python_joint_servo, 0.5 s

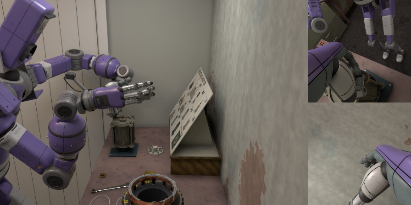R joints 60 -3 15 136 8 -70 79, 545 -237 489, 83 53 17, 52 -85 10, 96, tips 15 -12 123, 21 106 124, 4 106 125, -13 107 122. L joints 125 60 -109 92 126 -84 -104, 443 271 167, 12 6 -99, 62 78 12, 2, tips 18 -34 106, 19 -56 108, 7 -45 62, -11 -43 56. Torso joints 448. Base. Camera 525 -1099 747, 7 93 -35, 100 -8 0
right.servo_j([1.047, -0.051, 0.259, 2.369, 0.132, -1.225, 1.383])
right.gripper.move(0.096)
right.move_thumb(0.015, -0.012, 0.123)
right.move_index(0.021, 0.106, 0.124)
right.move_middle(0.004, 0.106, 0.125)
right.move_ring(-0.013, 0.107, 0.122)
left.servo_j([2.179, 1.055, -1.894, 1.604, 2.194, -1.459, -1.812])
left.gripper.move(0.002)
left.move_thumb(0.018, -0.034, 0.106)
left.move_index(0.019, -0.056, 0.108)
left.move_middle(0.007, -0.045, 0.062)
left.move_ring(-0.011, -0.043, 0.056)
torso.move(0.448)
base.move(0.000, 0.000, 0.000)

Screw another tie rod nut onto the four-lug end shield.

right.servo_j([1.049, -0.051, 0.258, 2.370, 0.131, -1.226, 1.384])
left.servo_j([2.192, 0.862, -1.934, 1.599, 1.998, -1.800, -2.641])
left.gripper.move(0.000)
left.move_thumb(0.020, -0.041, 0.103)
left.move_index(0.020, -0.049, 0.104)
left.move_ring(-0.010, -0.042, 0.056)
